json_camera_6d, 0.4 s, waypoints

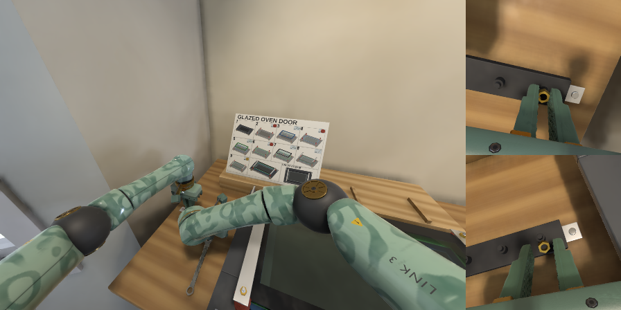R -41 252 580, 26 36 90, 91 21 -35, 24. L -179 218 649, 0 87 50, -94 -17 29, 12. Base. Head 0 30. Camera 535, 0 -87 -50
{"right": {"position": [-0.041, 0.252, 0.580], "rotation": [0.315, -0.910, 0.270, 0.912, 0.212, -0.351], "gripper": 0.024}, "left": {"position": [-0.179, 0.218, 0.649], "rotation": [-0.330, 0.470, -0.819, -0.944, -0.166, 0.285], "gripper": 0.012}, "base": [0.000, 0.000, 0.000], "head": [0.002, 0.523]}

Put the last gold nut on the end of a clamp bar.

{"right": {"position": [-0.038, 0.256, 0.592], "rotation": [0.321, -0.909, 0.265, 0.910, 0.219, -0.352], "gripper": 0.024}, "left": {"position": [-0.180, 0.218, 0.649], "rotation": [-0.329, 0.471, -0.818, -0.944, -0.166, 0.284], "gripper": 0.010}, "base": [0.000, 0.000, 0.000], "head": [0.001, 0.524]}
